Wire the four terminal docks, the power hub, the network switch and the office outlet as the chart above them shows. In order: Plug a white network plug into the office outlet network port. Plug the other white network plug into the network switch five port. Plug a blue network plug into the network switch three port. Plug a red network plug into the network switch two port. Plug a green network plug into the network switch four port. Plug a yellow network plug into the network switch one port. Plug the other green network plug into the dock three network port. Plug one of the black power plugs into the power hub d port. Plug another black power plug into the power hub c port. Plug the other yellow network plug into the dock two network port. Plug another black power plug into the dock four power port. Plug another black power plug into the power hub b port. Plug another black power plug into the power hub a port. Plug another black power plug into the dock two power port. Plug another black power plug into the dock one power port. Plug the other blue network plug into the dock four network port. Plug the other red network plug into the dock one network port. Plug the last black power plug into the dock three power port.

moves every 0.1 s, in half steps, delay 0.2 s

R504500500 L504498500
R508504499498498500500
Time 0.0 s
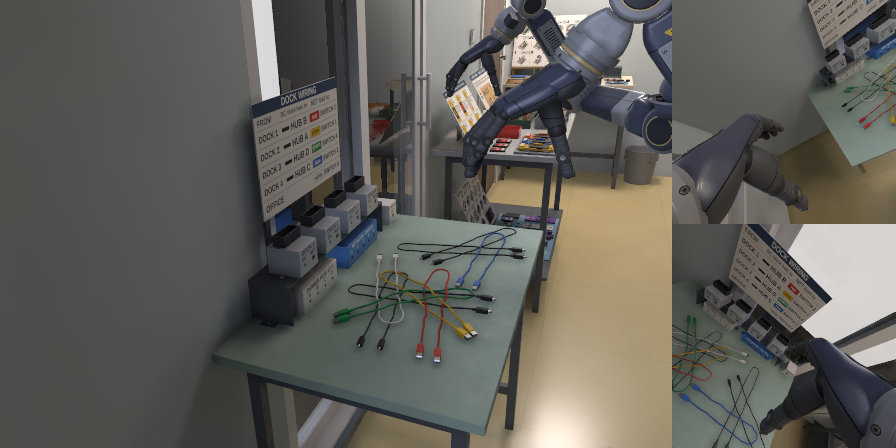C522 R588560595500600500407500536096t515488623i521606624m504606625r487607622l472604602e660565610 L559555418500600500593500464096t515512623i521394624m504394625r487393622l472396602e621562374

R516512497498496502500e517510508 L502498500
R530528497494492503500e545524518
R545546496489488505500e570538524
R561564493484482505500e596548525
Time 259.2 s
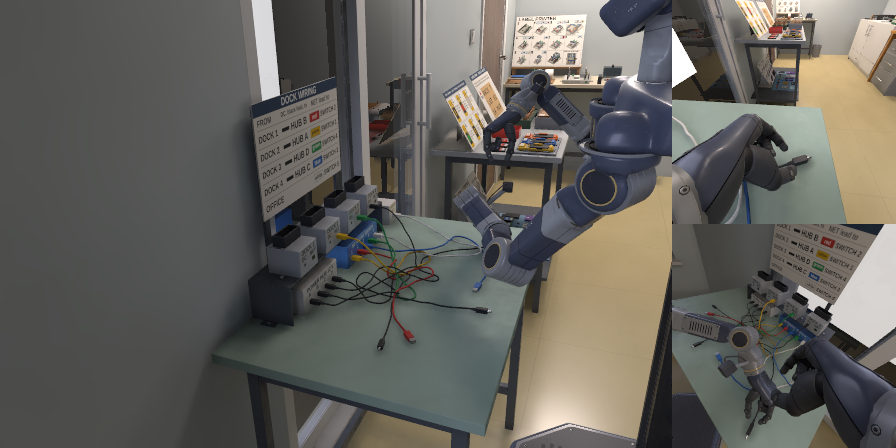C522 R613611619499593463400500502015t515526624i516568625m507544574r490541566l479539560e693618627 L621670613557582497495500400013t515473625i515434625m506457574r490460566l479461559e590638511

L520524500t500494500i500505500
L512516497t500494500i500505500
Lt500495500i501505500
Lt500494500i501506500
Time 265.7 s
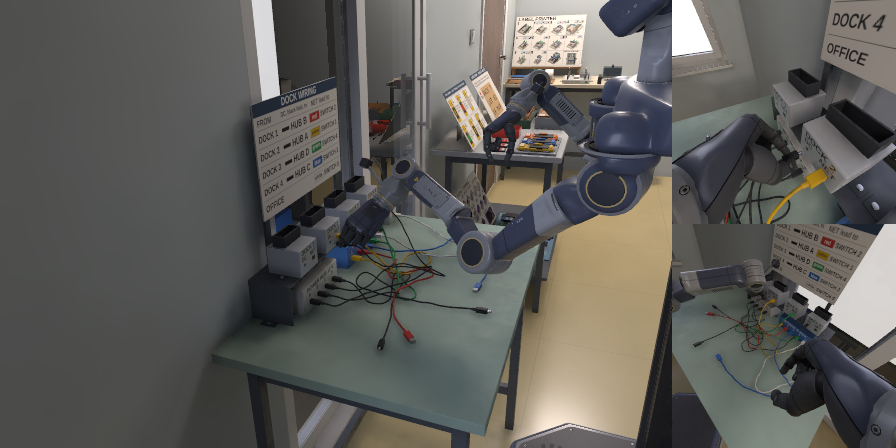C522 R613611619499593463400500502015t515526624i516568625m507544574r490541566l479539560e693618627 L501645565454583531555500583000t518464624i516442625m507455563r490457555l478458551e576630508

L490498503
L492498503
L494500501
L496498504t499486496i502514495
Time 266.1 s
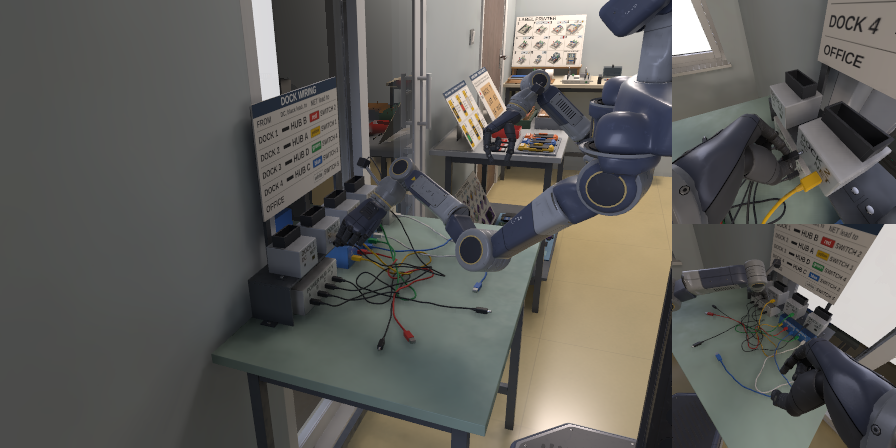C522 R613611619499593463400500502015t515526624i516568625m507544574r490541566l479539560e693618627 L499644566453583531555500583000t518464624i516442625m507455563r490457555l478458551e575629509

Lt500483494i503517493
Lt501481493i504519492
Lt501478491i504522490
Lt501476490i504525489
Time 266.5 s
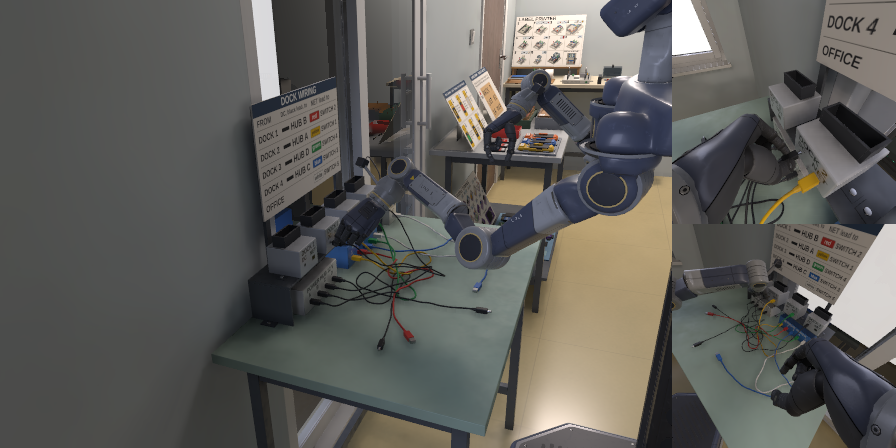C522 R614611618499593463400500502015t515526624i516568625m507544574r490541566l479539560e693618627 L498644567453583531555500584000t517464624i516442625m507455563r490457555l478458551e575628509

Lt502474488i503528486
L500500504500500500500
Li506527487
Li505527487
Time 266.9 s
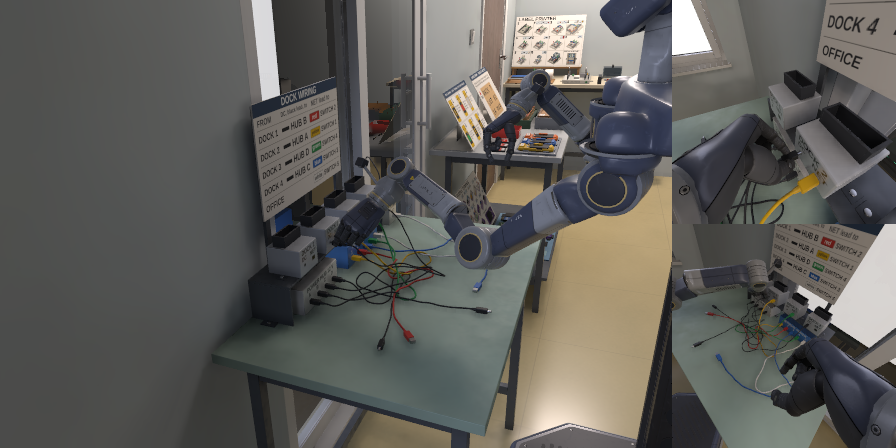C522 R613611619499593463400500502015t515526624i516568625m507544574r490541566l479539560e693618627 L498644567453583531555500584000t516463624i516442625m507455563r490457555l478458551e575628509

Lt503470485i507531483
L497498506t504463480i508538477
L495498510500498500500t505462479i509539476
L493498509
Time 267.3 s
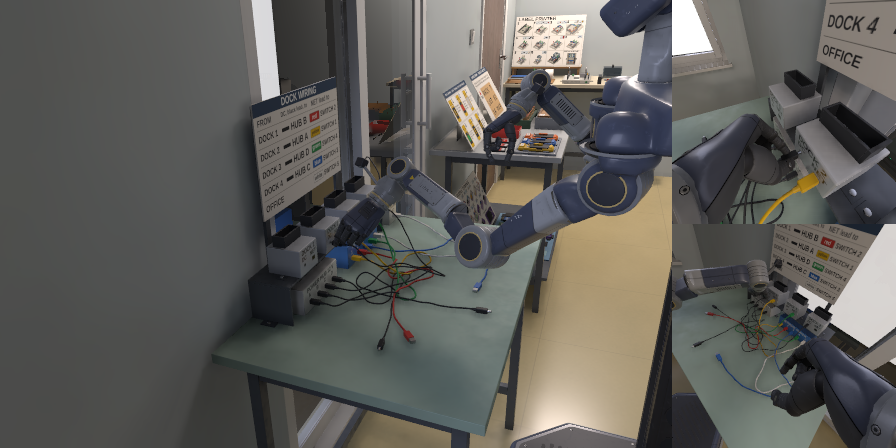C522 R613611618499593463400500502015t515526624i516568625m507544574r490541566l479539560e693618627 L498645567453583530554500584000t517462624i516442625m507455563r490457555l478458551e575628510

L491500509502500502500i509539475
hold
hold
L491500507
